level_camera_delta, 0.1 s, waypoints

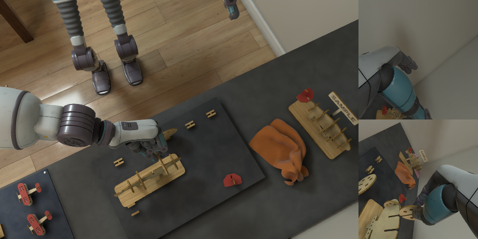R -60 968 187, 38 80 -46, 89 -19 41, 0, tips 21 48 153, 25 67 155, 9 55 79. L 166 627 465, 61 23 -76, -78 0 -63, 119, tips 21 13 152, 30 -130 154, 6 -130 154. Camera 1984, 0 96 29, 100 0 0

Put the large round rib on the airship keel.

R501520501501501498501t501509496i501490496m500500500 L499500500500500500500t500500500
